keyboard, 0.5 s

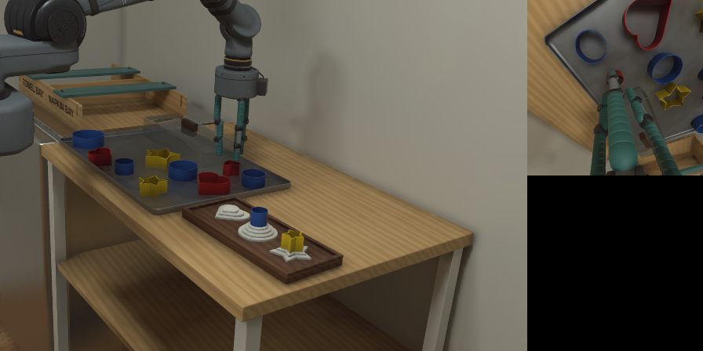R -37 487 1496, 0 100 0, -62 0 -79, 45. Camera 1397, 3 34 94, 100 -8 0

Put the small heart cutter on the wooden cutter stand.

> d1 f23 s3
